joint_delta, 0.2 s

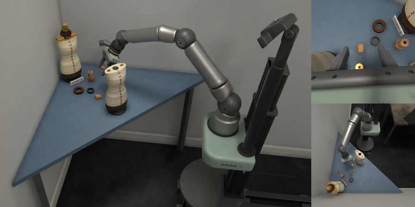R joints 28 41 4 73 34 48 -72, 717 -206 184, 51 27 -82, 46 -89 0, 61. Torso joints 393. Base. Camera 352 1249 1364, 3 -72 -69, -99 -9 6

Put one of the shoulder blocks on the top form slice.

R486535497521530449465494 B500500500
